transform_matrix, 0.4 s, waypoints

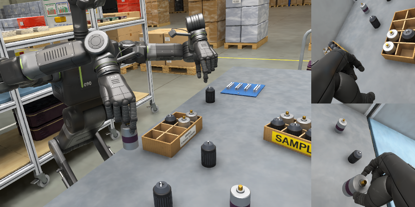R 608 -192 159, 0 0 -100, 96 -27 0, 21, tips 15 22 124, 15 72 125, 6 44 65, -9 41 58, -21 41 53. L 497 247 163, 0 0 -100, -87 50 0, 33, tips 15 -14 124, 15 -79 125, 7 -43 74, -10 -40 66, -21 -39 60. Base. Camera 1139 -531 456, -72 59 -36, 66 75 -9
right matrix: 0.267 0.964 -0.003 0.608 0.964 -0.267 0.005 -0.192 0.004 -0.004 -1.000 0.159; gripper: 0.021; thumb: 0.015 0.022 0.124; index: 0.015 0.072 0.125; middle: 0.006 0.044 0.065; ring: -0.009 0.041 0.058; little: -0.021 0.041 0.053
left matrix: -0.496 -0.869 0.002 0.497 -0.869 0.496 -0.001 0.247 0.000 -0.003 -1.000 0.163; gripper: 0.033; thumb: 0.015 -0.014 0.124; index: 0.015 -0.079 0.125; middle: 0.007 -0.043 0.074; ring: -0.010 -0.040 0.066; little: -0.021 -0.039 0.060
base: 0.000 0.000 0.000

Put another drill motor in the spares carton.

right matrix: 0.336 0.942 -0.004 0.597 0.942 -0.336 0.003 -0.096 0.002 -0.005 -1.000 0.155; gripper: 0.007; thumb: 0.016 0.042 0.119; index: 0.017 0.054 0.120; middle: 0.006 0.045 0.063; ring: -0.010 0.043 0.056; little: -0.021 0.041 0.051
left matrix: -0.496 -0.868 0.002 0.497 -0.868 0.496 -0.002 0.247 0.001 -0.003 -1.000 0.162; gripper: 0.032; ring: -0.010 -0.040 0.065
base: 0.000 -0.001 0.000
